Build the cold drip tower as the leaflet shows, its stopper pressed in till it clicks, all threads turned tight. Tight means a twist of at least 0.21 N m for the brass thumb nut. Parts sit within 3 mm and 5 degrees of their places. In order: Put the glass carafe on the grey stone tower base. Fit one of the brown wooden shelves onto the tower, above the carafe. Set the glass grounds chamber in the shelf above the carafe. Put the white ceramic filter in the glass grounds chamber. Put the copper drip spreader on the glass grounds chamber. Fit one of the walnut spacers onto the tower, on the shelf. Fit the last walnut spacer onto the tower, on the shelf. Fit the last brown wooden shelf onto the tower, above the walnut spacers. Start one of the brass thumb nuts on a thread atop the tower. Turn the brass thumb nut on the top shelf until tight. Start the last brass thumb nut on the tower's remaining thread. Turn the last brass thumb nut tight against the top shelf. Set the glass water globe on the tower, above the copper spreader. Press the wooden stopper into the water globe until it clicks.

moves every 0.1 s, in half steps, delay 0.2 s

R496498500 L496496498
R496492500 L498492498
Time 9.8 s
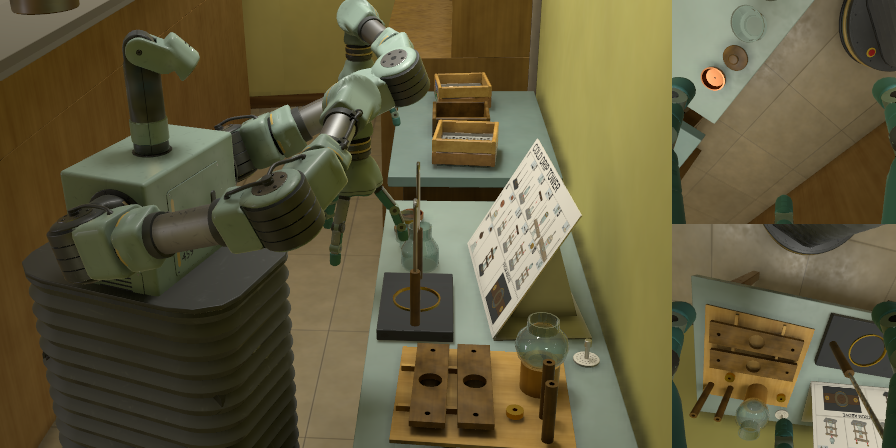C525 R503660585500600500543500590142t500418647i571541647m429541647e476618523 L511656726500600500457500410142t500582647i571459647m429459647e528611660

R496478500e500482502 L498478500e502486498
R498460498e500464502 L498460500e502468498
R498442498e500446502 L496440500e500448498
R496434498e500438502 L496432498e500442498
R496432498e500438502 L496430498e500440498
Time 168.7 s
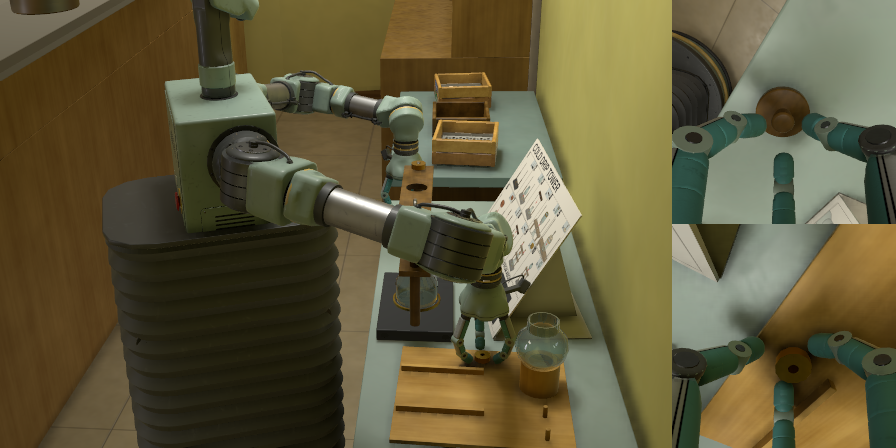C525 R561726594500600500494500400041t500473646i526515647m475514646e537640533 L538716738500600500553500585034t500525646i521487646m478487647e475649768

R496498482
R496498482
hold
hold
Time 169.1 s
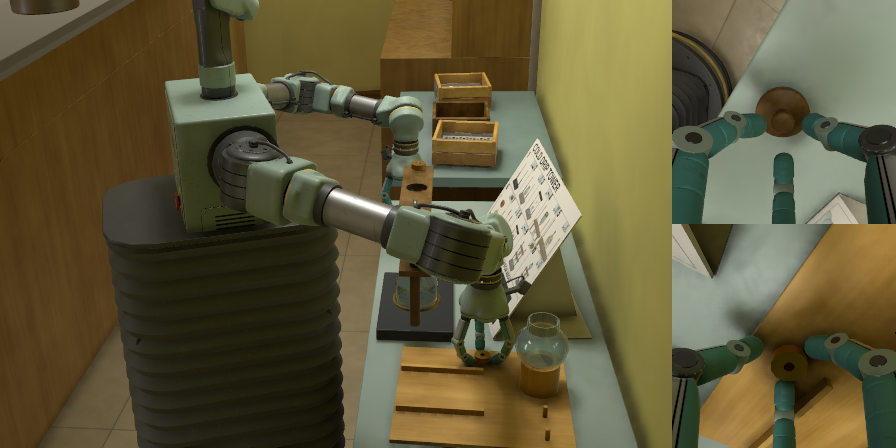C525 R560726592500600500494500400039t500472646i524514646m476514646e536640532 L538716738500600500553500585034t500525646i521487646m478487647e475649768

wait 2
Rt500504500i496498500m503498500
hold
Ri496498500m503498500
Rt500504500i496497500m503498500
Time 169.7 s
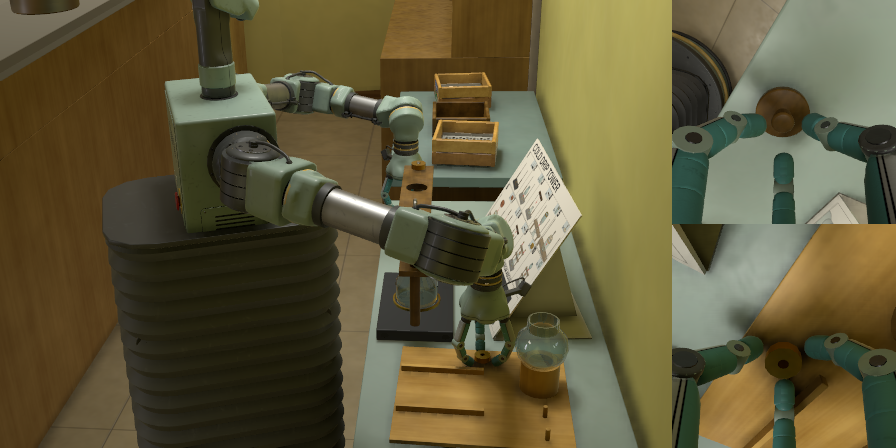C525 R560726592500600500494500400038t500473646i523514647m477514646e536640531 L538716738500600500553500585034t500525646i521487646m478487647e475649768

Ri496497500m503498500
Rt500504500i496497500m503498500
Rt500499501i499500500m503498501
Rt500498500m503498500
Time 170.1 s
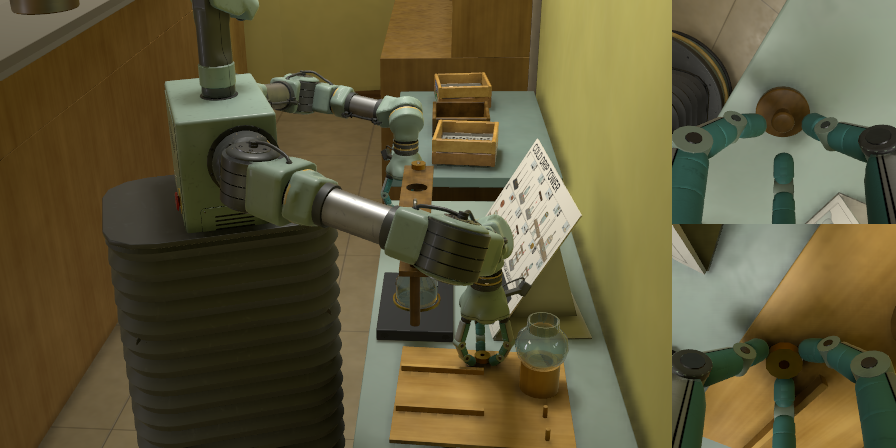C525 R560726592500600500494500400028t500478646i519511647m481511646e536640531 L538716738500600500553500585034t500525646i521487646m478487647e475649768

Rt500501500i498499499m500499500
Rt500506498i492495497m506497497
Rt500511496i487492494m511494494
Rt500508497i489493495m510495495
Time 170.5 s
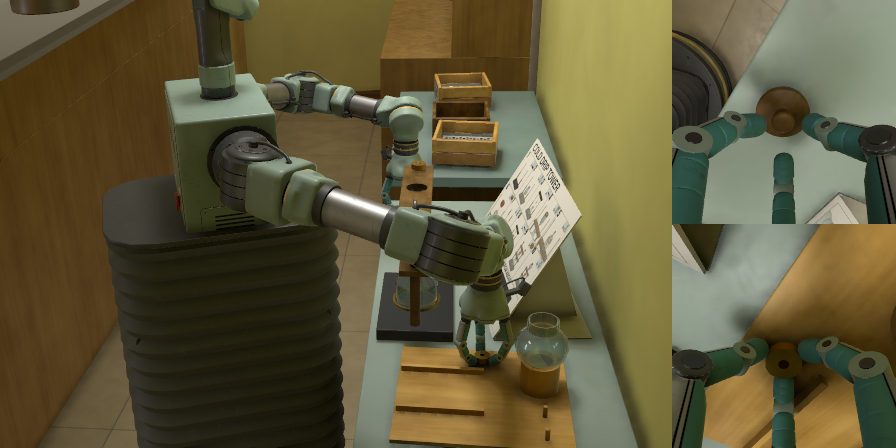C525 R560726592500600500494500400027t500477647i518511647m482510647e536640531 L538716738500600500553500585034t500525646i521487646m478487647e475649768

R498488500t500509497i488493494m511494495
R498474498m511495495
R498456498498492498500
R498442500498482498500t500508496
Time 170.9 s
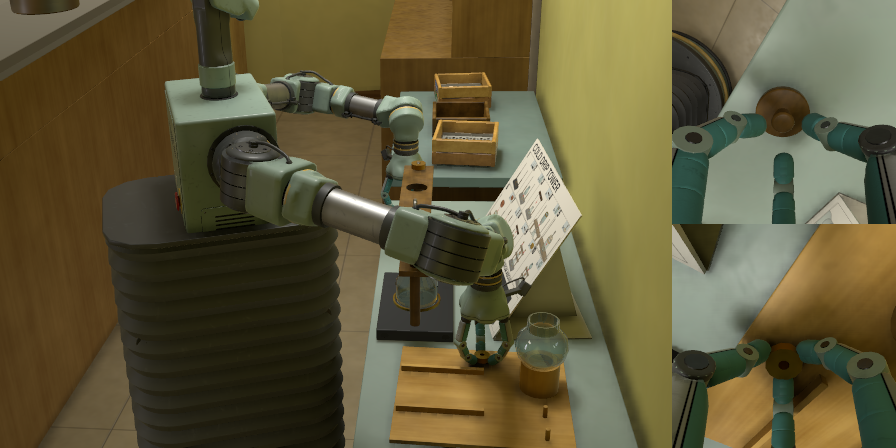C525 R560726592500600500494500400024t500479646i517510647m483509646e536640531 L538716738500600500553500585034t500525646i521487646m478487647e475649768

R498426500500468500500
R496414502500458500500
R496404502500452500500t500509496i487492493
R494398502500450500500t500510496i485491492m513494494
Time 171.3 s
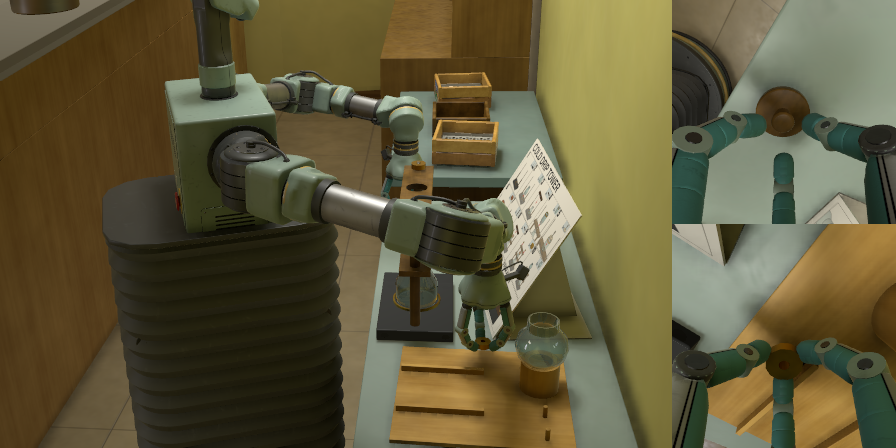C525 R560717592500600500504500400023t500480646i517510647m483509646e535635530 L538716738500600500553500585034t500525646i521487646m478487647e475649768

R494396502500448500500t500511495i484490491m515493493
R492396504500448500500t500512495i483490491m516493492
R492396506500448500500
R490396508500448500500
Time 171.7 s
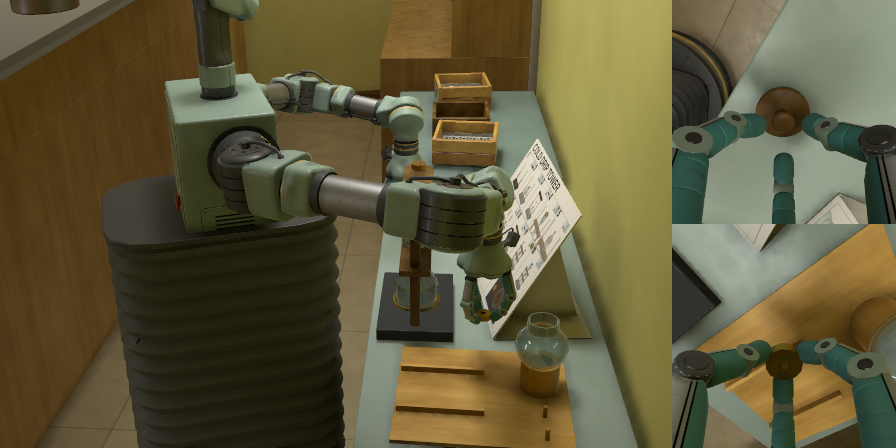C525 R560702592501600500531500405023t500480646i517510646m483509646e534626529 L538716738500600500553500585034t500525646i521487646m478487647e475649768

R488396510500446502500
R486396512500446500500
R484396514500446500500
R482396516500448500500
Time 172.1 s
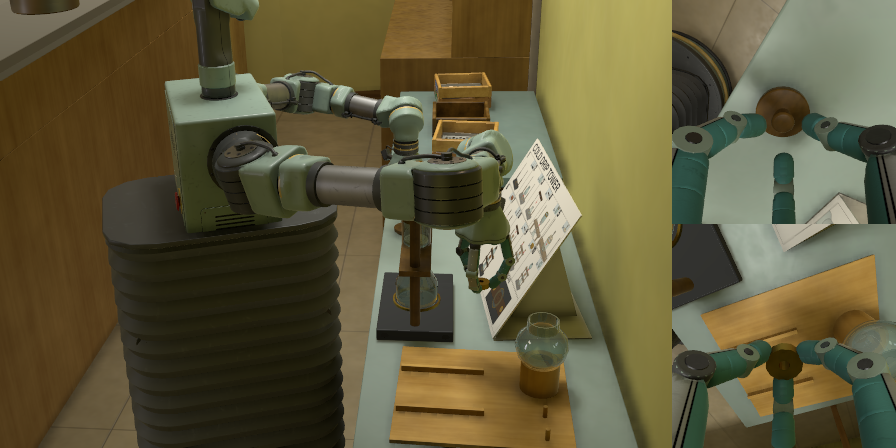C525 R559686593501600500556500417023t500480646i517510646m483509646e533617528 L538716738500600500553500585034t500525646i521487646m478487647e475649768

R478398518498448500500
R474400522498448500500
R468404528500448500500
R461408533500448500500
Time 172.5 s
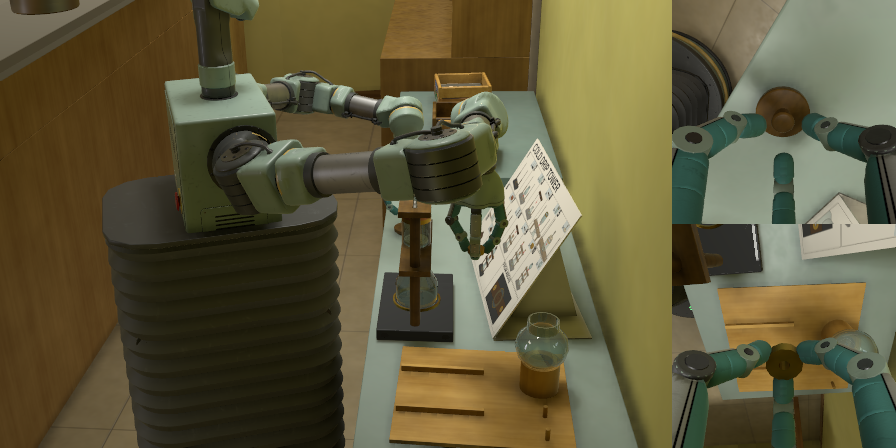C525 R556670596501600500577499436023t500480646i517510646m483509646e531607529 L538716738500600500553500585034t500525646i521487646m478487647e475649768

R455416539500446500500
R447426547500446500500
R441436553500446500500m515494493
R435448559500448502500e509454550
